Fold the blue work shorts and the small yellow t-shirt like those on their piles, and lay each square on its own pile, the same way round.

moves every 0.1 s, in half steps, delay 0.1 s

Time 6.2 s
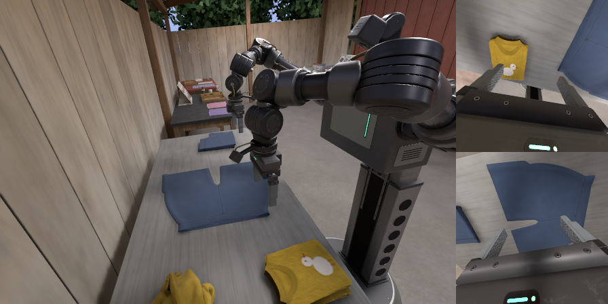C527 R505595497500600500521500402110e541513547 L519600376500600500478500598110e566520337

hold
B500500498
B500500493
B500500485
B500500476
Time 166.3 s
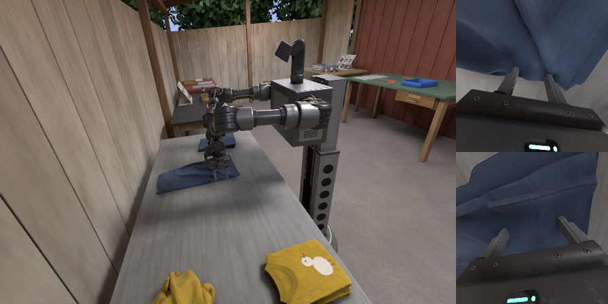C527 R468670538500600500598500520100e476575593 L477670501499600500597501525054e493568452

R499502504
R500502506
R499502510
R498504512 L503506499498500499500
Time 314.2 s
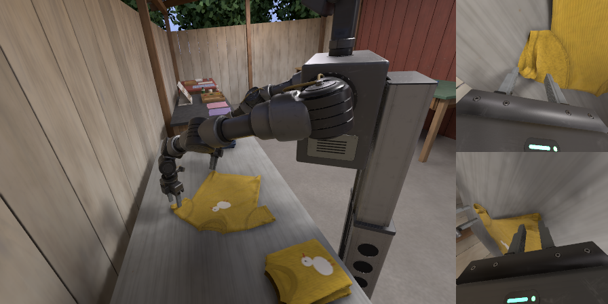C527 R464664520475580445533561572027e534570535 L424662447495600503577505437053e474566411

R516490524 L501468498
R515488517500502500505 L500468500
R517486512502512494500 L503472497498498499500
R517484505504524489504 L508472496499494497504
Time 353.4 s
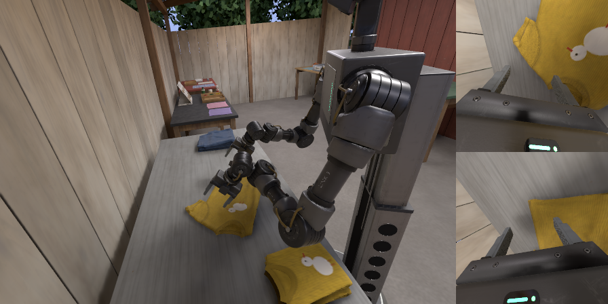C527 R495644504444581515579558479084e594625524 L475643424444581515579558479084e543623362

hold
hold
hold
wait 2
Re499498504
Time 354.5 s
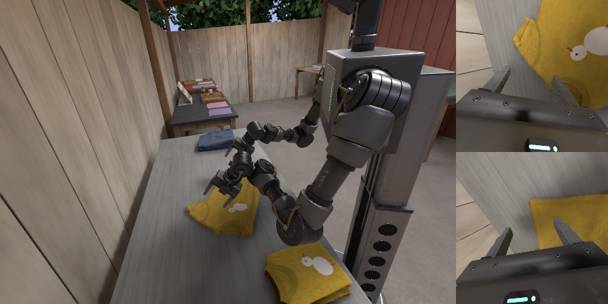C527 R495644504444581515579558479084e594625524 L474644424444582515579558479084e542622362

Re465488506
Re455484505
Re446482504
Re445482502
Re449484501
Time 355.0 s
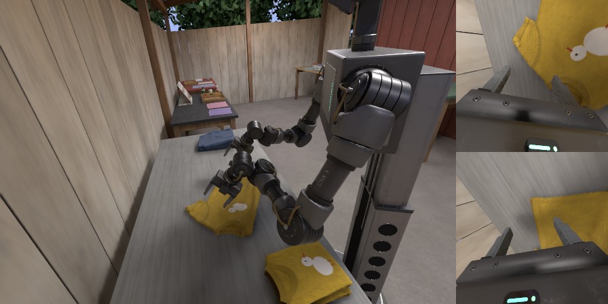C527 R494643503443581515578558479084e590624524 L475644425444582515579558479084e542622362

Re458486499
hold
hold
hold
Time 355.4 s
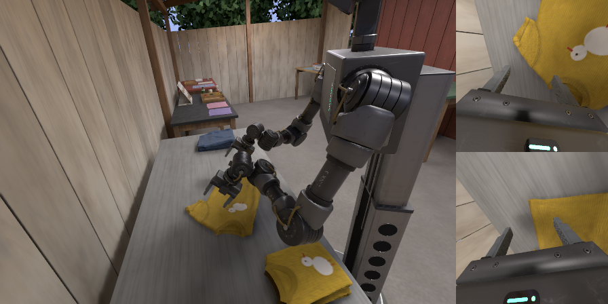C527 R495644503444581515578558479084e583621524 L474644424444582515579558479084e542622362

hold
hold
R496500499502498507500 L496500501501500509500
R491500501505498516500e547532445 L492500504505500518500
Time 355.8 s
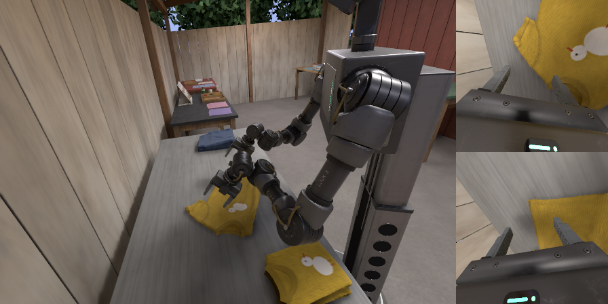C527 R495644504443581515578559479084e583621524 L474643424444581515578558479084e542622362

R491500501506500521500 L491500503505500523500
R491498503505502523500 L489500503505500523500
R490500505505500523500 L489500503505500523500e575524522
R490502505506500521500e552516462 L489500503506500521500e556516507
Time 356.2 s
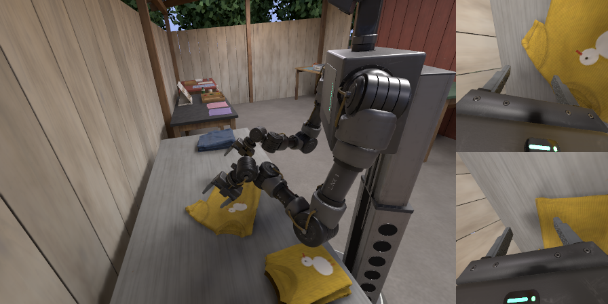C527 R493644504432571518569570482084e594628512 L472644425432571518569570482084e555628367

R493500502502500513500 L493500502504500514500e530506499
L498500499
hold
hold
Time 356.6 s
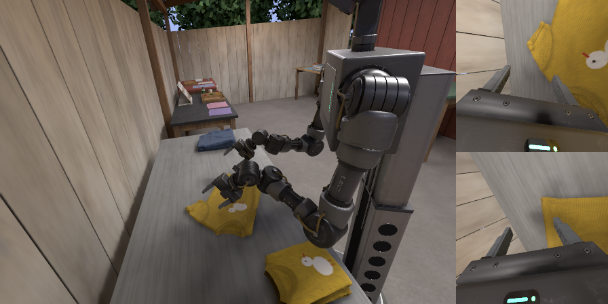C527 R492644504427566519564575483084e600630507 L471644425427565520563576483084e563630368

Le491498495
L499498502e461488465
Le429474433
Le411460422
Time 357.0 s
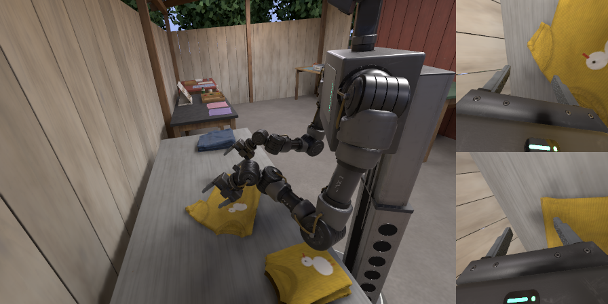C527 R492644505427566519563575483084e600630507 L471643426426565520562576483084e560629365

L501502498e410452426
Le415448438
Le420444448
Le425442458
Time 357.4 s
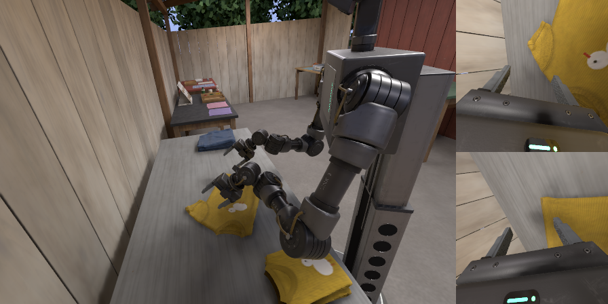C527 R492644504427566519564575483084e600630507 L471644425426565519562576483084e541620350

L502500501e434442464
Le438442470
Le444446478
Le451448482
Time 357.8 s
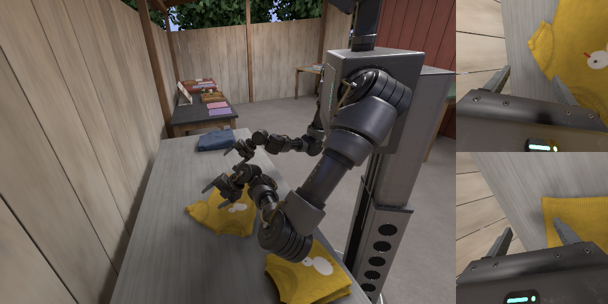C527 R492644504427566519564575483084e601630507 L471644425426565519562576483084e526607342

Le456450488
L504500501501500498500e461454492
Le464456495
Le468458501
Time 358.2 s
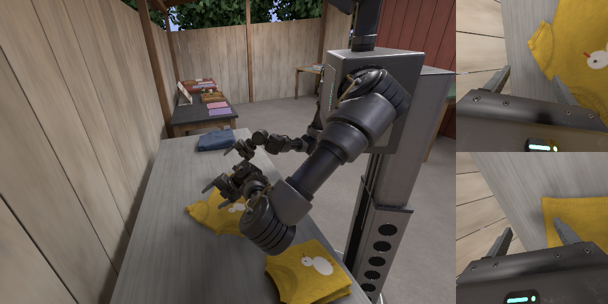C527 R492644504427566519564575483084e600630507 L471644425426565519562576483084e515595339

L502500501e471462506
Le470462509
Le470464514
Le471464518
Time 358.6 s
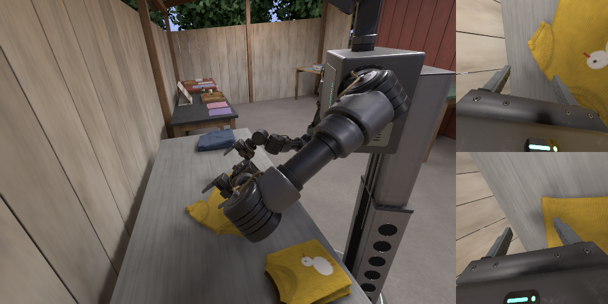C527 R492644504427566519564575483084e601630507 L471644425426565519562576483084e507585341

Le481474515
hold
hold
hold
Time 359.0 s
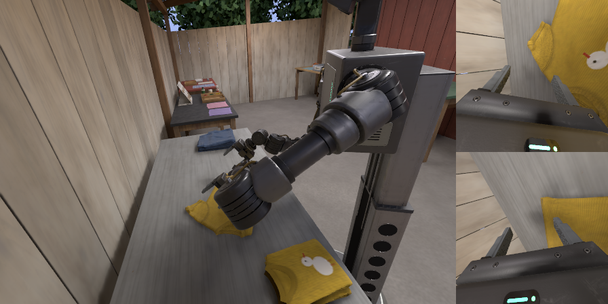C527 R492644505427566519564575483084e601630507 L471644426426565519563576483084e503579344

hold
Re497500510
R500500500e488492553
R500498500e474478597
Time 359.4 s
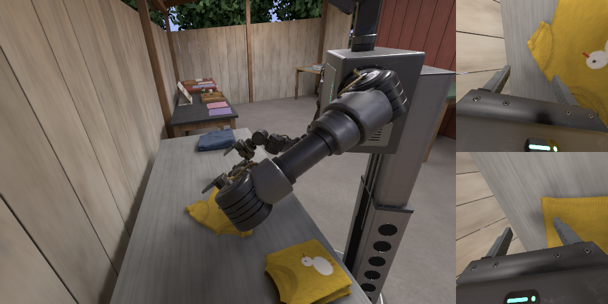C527 R492644504427566519564575483084e600630507 L471644425427565519563576483084e503580343

R499498502e467466611
Re462458608
Re461452599
R501500498e462450587
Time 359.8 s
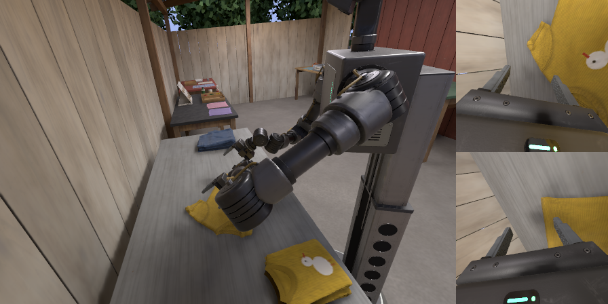C527 R492644505427565519563576483084e594623529 L471644426427565519563576483084e503580343

Re461446576
Re463446566
Re466448556
Re468450549
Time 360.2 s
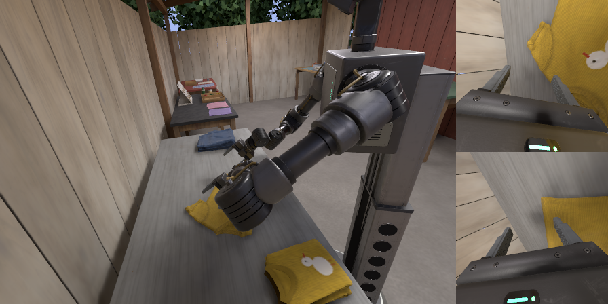C527 R492644505427565520563576483084e585612546 L471644426427565519563576483084e503580343

Re470454541
Re471456533
Re472456529
Re473458521
